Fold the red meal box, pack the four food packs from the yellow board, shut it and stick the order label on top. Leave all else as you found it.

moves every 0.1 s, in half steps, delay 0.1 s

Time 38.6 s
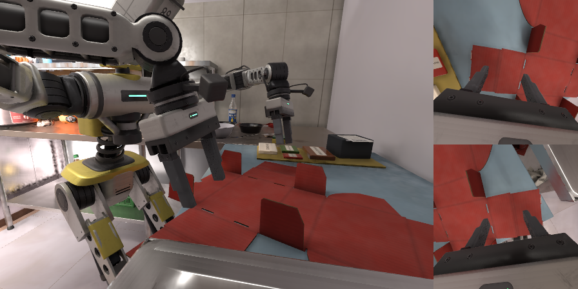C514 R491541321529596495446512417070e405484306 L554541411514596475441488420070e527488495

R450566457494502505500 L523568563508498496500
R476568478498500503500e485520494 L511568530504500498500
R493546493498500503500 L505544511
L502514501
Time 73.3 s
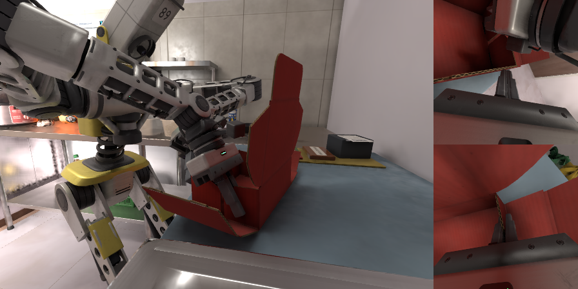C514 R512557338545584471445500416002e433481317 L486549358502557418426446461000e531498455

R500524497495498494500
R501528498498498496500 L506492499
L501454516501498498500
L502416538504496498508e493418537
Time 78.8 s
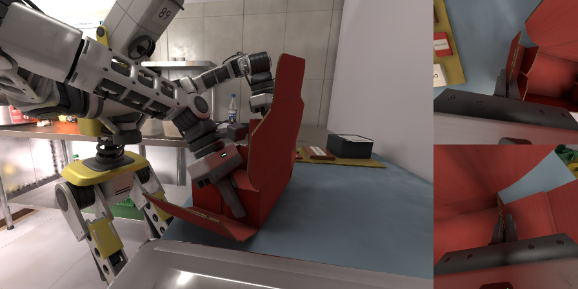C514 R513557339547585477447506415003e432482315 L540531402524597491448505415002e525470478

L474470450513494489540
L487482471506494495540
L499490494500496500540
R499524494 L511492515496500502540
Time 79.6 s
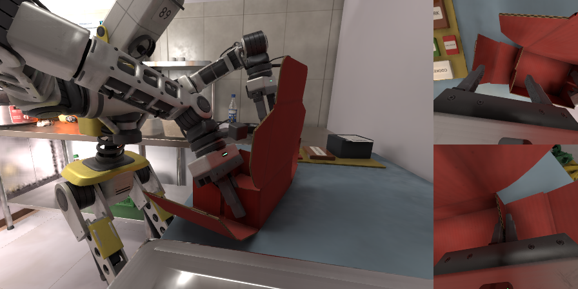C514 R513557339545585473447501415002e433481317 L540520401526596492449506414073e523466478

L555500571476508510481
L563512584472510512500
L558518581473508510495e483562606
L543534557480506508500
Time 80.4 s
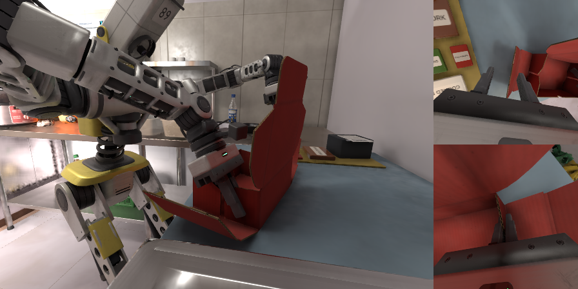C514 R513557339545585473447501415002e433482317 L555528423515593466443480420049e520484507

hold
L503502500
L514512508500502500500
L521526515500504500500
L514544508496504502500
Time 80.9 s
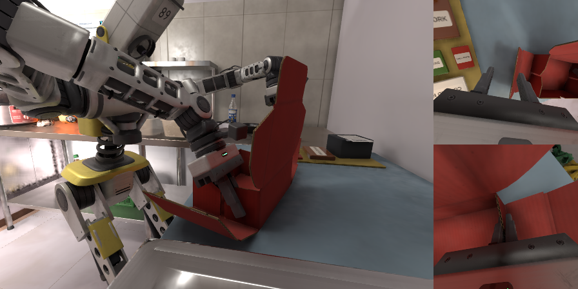C514 R513557339545585473447501415002e433482317 L558531425514593466442480421049e520486509

L500556490492504504503
L477548457482506512500
L459530427472510519506
L451526411467514523500e516512477
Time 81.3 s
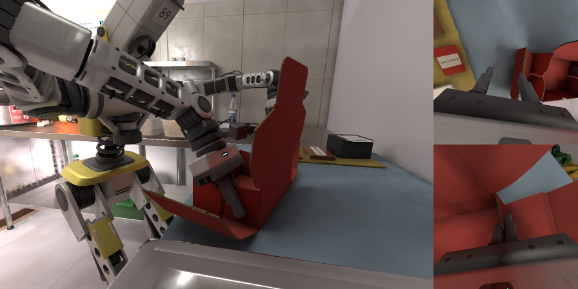C514 R513557339544585472446500416002e434481317 L553540417505588453440465428057e522491508

L451530411468514521503e519516474
L455522421476510517500e518514471
L458510431485506511503e517502466
L462502436495502504500
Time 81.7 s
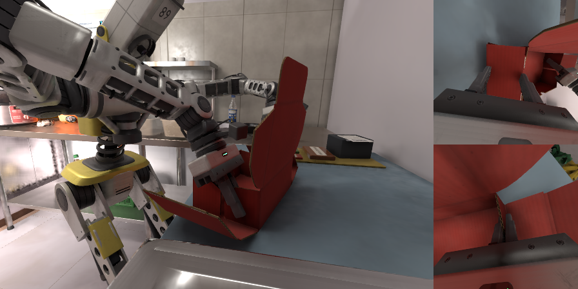C514 R512557339544585472446500416002e434481317 L544544400490578438441445441065e525493501

L460502439503500500500
L452516436513498495500
L449536441524494490491
L454564457533490489500
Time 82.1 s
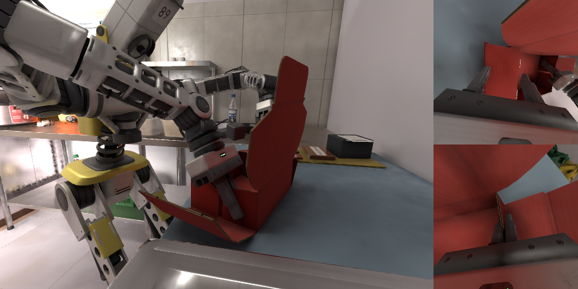C514 R511557338544585471445500417002e433481317 L539539390503584446439459432057e528483490

L465586480538488488487
L472596495536486491500
R504504498500500500500 L508504496499500502500
L510504497500500500500
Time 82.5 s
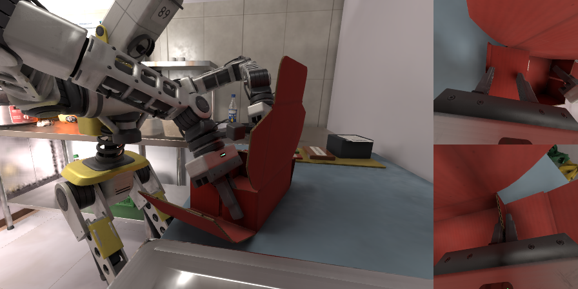C514 R511557337543586471445500417002e433481317 L538541389513590459439475425044e527477482

L506504495496498502504
hold
hold
L498506499499500502500
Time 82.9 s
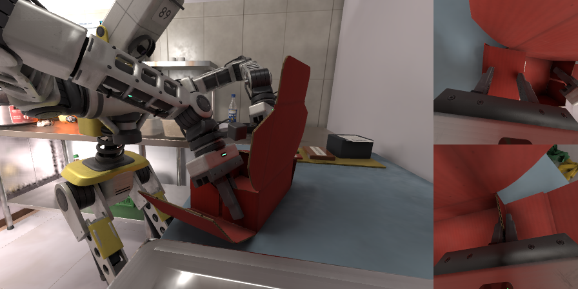C514 R511557337542586472445500417002e433481317 L538541388513590458439474425048e527477482

R503510500498500496500 L501506506507498500505
R504516501494498491500 L506504516522492496500
R503520500 L510500524530490492511
R503520500494500491500 L514498525528490488500
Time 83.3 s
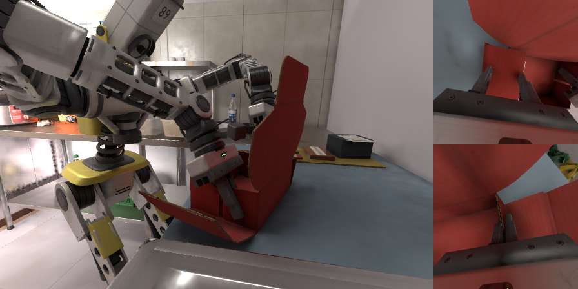C514 R512557338544585472445500416002e433481316 L539541391517594470442485420065e527474478

L512502521515494493513
L513508517496502502500
L510514510482508512506
L507516505474510519500
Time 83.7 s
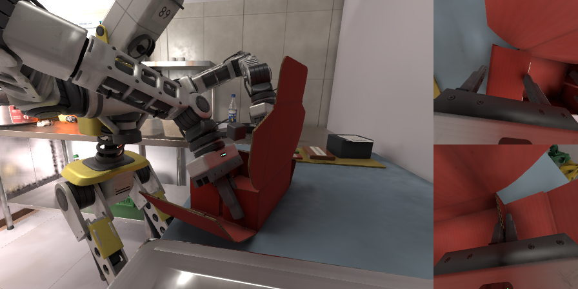C514 R512557338544585472445500416002e433481317 L541542395516594469441484420084e527475482

L501516496473510520500
L497514490472512519500
L490512483474510516494
L481508472479508512500e503514502
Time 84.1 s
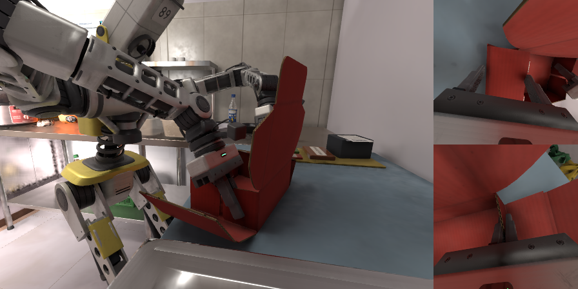C514 R512557338544585472445500416002e433481316 L541544394502587452440462430084e528483489

L472504460487506508488e506502482
L470504456
L477504467
L489502485
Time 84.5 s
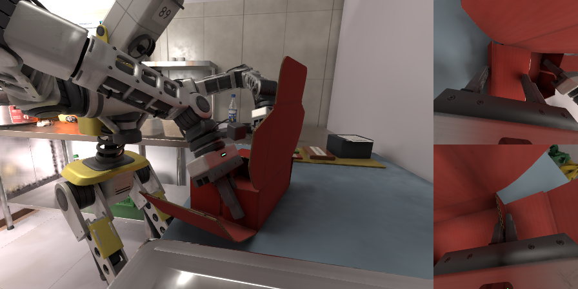C514 R512557338544585472445500416002e433481317 L534545385496584445440454435069e529484486

L498500496
hold
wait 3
L504502498
hold
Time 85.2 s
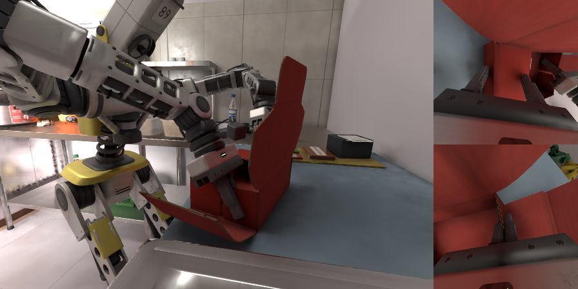C514 R512557338544585472445500416002e433481317 L534545385496583445440454435069e529484485

hold
hold
L494508501509494494495
L490516503519488487486
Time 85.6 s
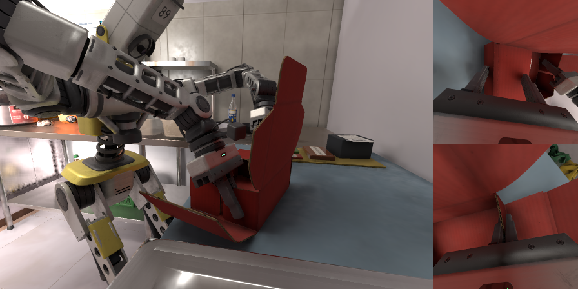C514 R512557338544585472445500416002e433481316 L534545385498585447440457433064e529483484

L492526504526488484500
L495534507529490484489
L500544510530488482500
L498550506529488484490
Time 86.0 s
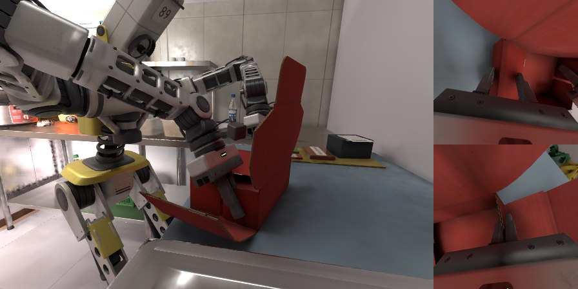C514 R512557338544585472445500416002e433481317 L533551387515593466442480421044e528476474

L504542508529490484500
L503538507528492485488
L508522516524492487500
L512516521519492491490e501508481
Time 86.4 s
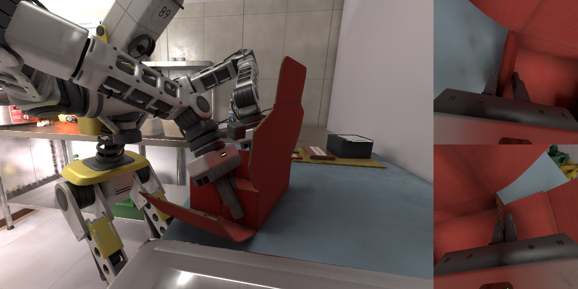C514 R512557338544585471445500417002e433481317 L534556389528595484447502415028e526473462

L516514529519494491490e504512491
L520516531523494489490
L519524526
L517532522
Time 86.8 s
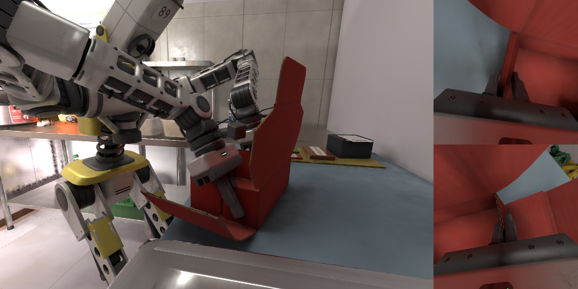C514 R512557339544585472445501416002e434481317 L535555390531594489449507414025e527474461

L517544522
L515558520515494493505
L515570520e509532477
L513566519e512542477
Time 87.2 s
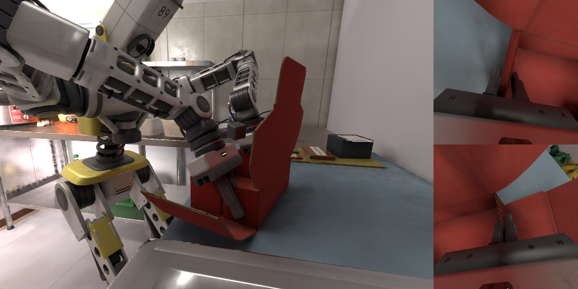C514 R512557339544585472445500416002e434481317 L535559391532594491450508414024e527476460

L513552517e511536488
L512546514508498496500e505522489
L510530510501500498500
L508514503496502502490
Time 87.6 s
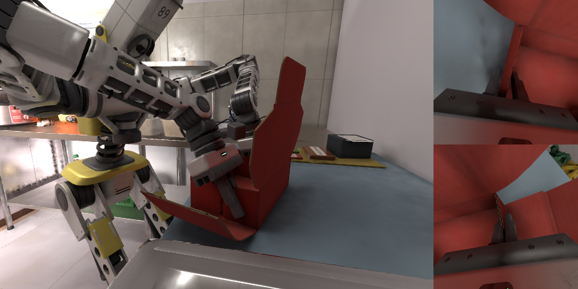C514 R512557339544585472445501416002e434481317 L535560391530595491450508414024e528479461

L504506498490506503500
L503502495489508502490
L504502498493506500490
hold
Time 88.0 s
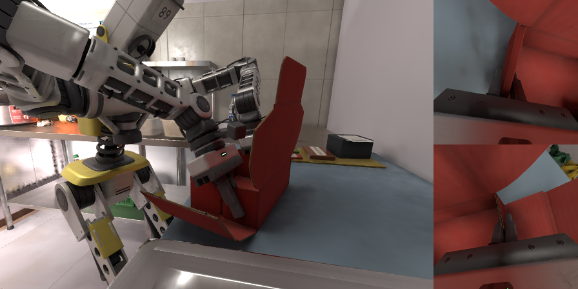C514 R512557338544585471445500416002e433481317 L535560391525596484448499415014e529480466

hold
hold
L501504498501502496494
hold
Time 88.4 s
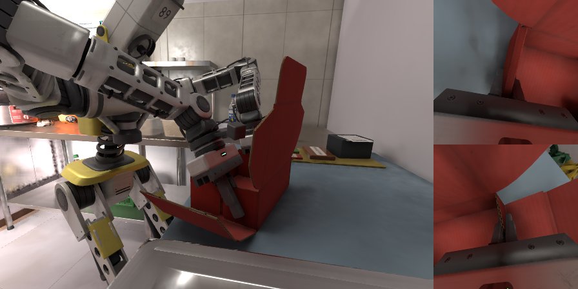C514 R512557338544585471445500416002e433481317 L535560391525596484447500415011e529480466

L501504496
hold
R500520493495500494500 L501504496498500496495
R502516497496498495500 L500502497
R503514500498494496500 L498500499
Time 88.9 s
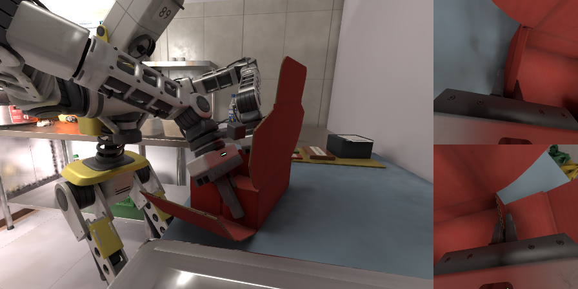C514 R512557338544585471445500416002e433481317 L535560391525596485447500415009e529480466

R503512500 L498500499
hold
R501514498498498496500
hold
hold
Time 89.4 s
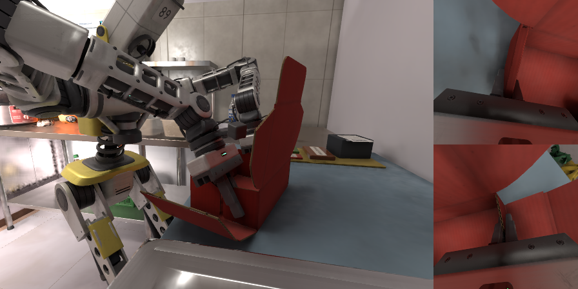C514 R512557338544585472446500416002e433481317 L535560392525596485448500415009e529480466

L502508497501500496500
L503518500502500494500
L504526501505498493500
L507532505507498490506
L508536506510496490500
L509538509513496489510
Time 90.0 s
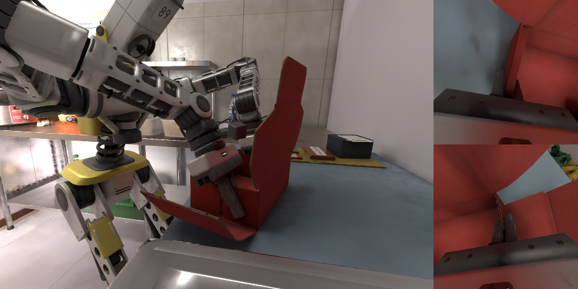C514 R512557338544585472447500415002e433481317 L535560392526595486448502415010e529480465

L510540510514494488507
L510540510512494487500
L510540507509494487500
L510542507
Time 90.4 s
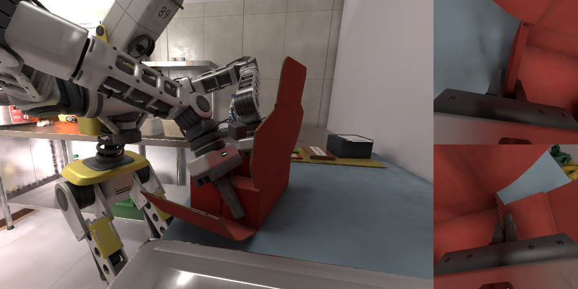C514 R512557338544585472447500415002e433481317 L535561393528596492448508415019e529480463

hold
hold
L508524503499494492500
R501512498498498496516 L504508498493496495493
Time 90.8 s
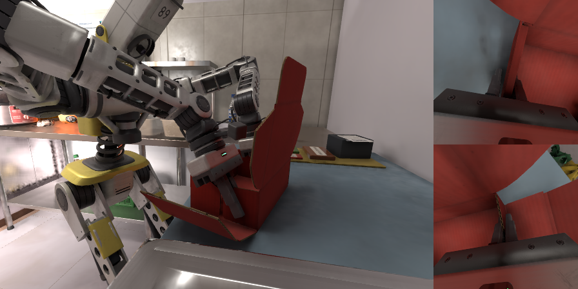C514 R512557338544585472447500415002e433481317 L535561393527596491447507415017e529480463

R501510498 L502502494490498497500
R500504497498500496504 L501498491486500500491
R496482499 L502498494490502497500
R492454504498498496500e483472500
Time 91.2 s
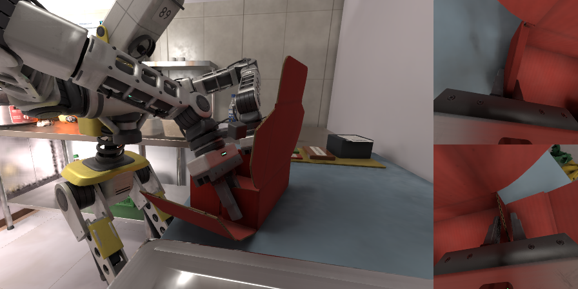C514 R512557339544585473447500415022e433481316 L535560392524596485447500415009e529481466

R493424507507496500500e470462498
R490408507515494506505e457464494 L503502500500500497497
R476410500525492510500e444478485
R459420488530492514509e435490478
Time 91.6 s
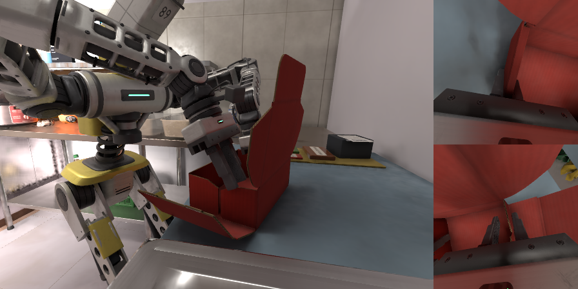C514 R508537340542589484450508414027e423474315 L535560391525596484447500415009e530481466

R446444462528492513500e427506472
R441470438520494507509
R441488424512498504500
R444498416506498502505
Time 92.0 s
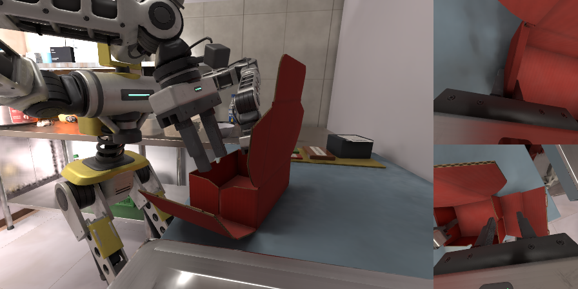C514 R496529328537593500453518414045e406477309 L535560391525595484447500415009e530481466

R447508413
R449518417501500498500
R455526429
R465530443
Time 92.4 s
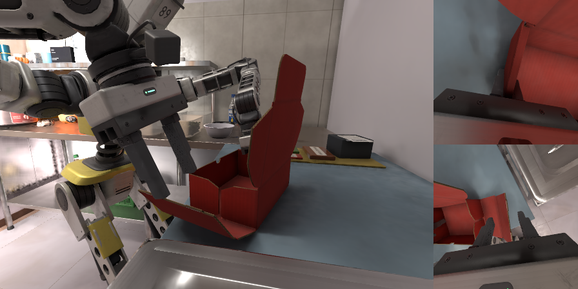C514 R486531312538592501454520414050e394483306 L535560391525595484447500415009e530481466

R482520467
hold
R500500500
R500500500
R500504500500500500488
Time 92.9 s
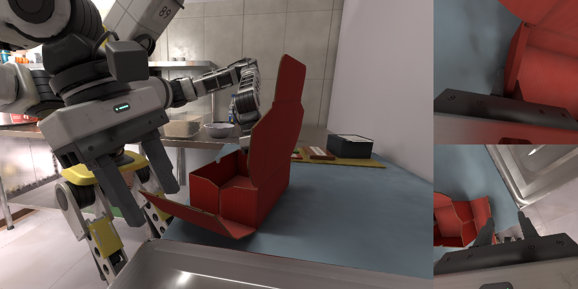C514 R482534306538593501454520414050e389487305 L535560391525595484447500415009e530481466

R498522503502498501500
R494540508504498501500e496506499
R499546512506498499500
R507540517508498496510
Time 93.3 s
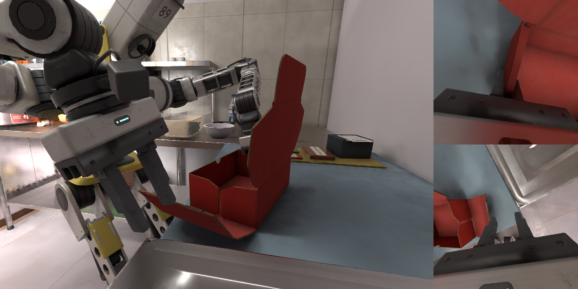C514 R481540307537593503455522414038e389488305 L535560391525596484447500415009e530481466

R525526537516494492500
R544510559522490486520
R558504571524490483500
R562508579526490484514
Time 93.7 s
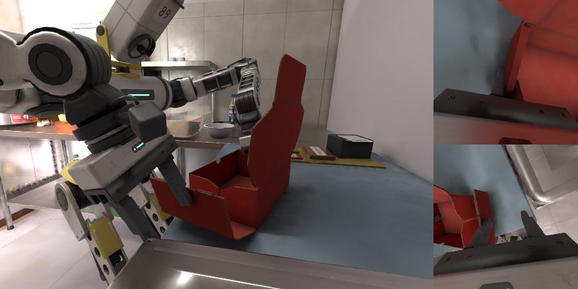C514 R488544317544588517461536415068e393491304 L535560392525596484447500415009e530481466

R554506573521492488500
R546506567513496492503e540494502
R539500562502500497500e545484505
R535498557496502502494e550478509
